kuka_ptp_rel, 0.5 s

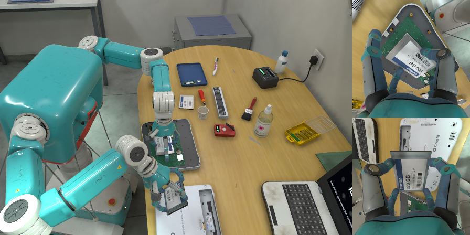R joints 80 81 -51 112 78 -80 -105, 550 -336 907, 53 0 -85, -77 41 -48, 87, tips 0 -50 123, 51 0 123, 0 50 124, -52 0 123. L joints 106 10 -69 64 -87 95 -85, 473 -84 834, 0 0 -100, -94 -34 0, 55, tips 0 33 122, 76 0 122, 0 -35 122, -75 0 122. Torso joints 251. Base. Camera 615 -794 1674, -10 71 -69, 99 16 3

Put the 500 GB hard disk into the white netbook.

R: PTP_REL {A1 -0.06, A2 0.07, A3 0.02, A4 0.02, A5 0.03, A6 0.07, A7 -0.03}
R: GRIP(72.3)
L: PTP_REL {A1 -1.54, A2 -2.74, A3 -1.51, A4 -2.60, A5 -1.06, A6 -1.81, A7 -0.99}
L: GRIP(39.9)
